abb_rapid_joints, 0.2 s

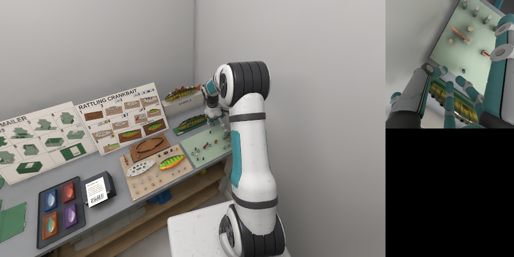R joints 8 40 93 -18 44 -79, 647 -134 89, 5 -23 -97, 11 97 -22, 25, tips 0 -20 147, 113 -37 129, 12 17 147, -12 16 147, -113 -37 129. Torso joints 699. Base. Camera 19 167 814, 63 -16 -76, -25 -97 0
MoveAbsJ [7.7,40.1,93.0,-18.4,43.8,-78.9], vmax, fine, tool0;
g_MoveTo 24.9;
Set_thumb [0.0,-19.9,147.0];
Set_index [112.7,-36.7,129.1];
Set_middle [12.2,17.2,147.0];
Set_ring [-12.1,16.5,147.1];
Set_little [-112.6,-37.0,129.3];
Set_torso [698.5];
Set_base [0.0,0.0,0.0];

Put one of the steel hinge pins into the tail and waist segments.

MoveAbsJ [10.9,35.0,102.8,-12.9,39.4,-75.7], vmax, fine, tool0;
g_MoveTo 13.9;
Set_thumb [0.0,-10.8,142.5];
Set_index [110.7,-36.3,131.1];
Set_middle [7.8,10.7,143.0];
Set_ring [-7.7,10.7,143.1];
Set_little [-111.6,-36.5,130.3];
Set_base [-0.1,0.1,0.0];
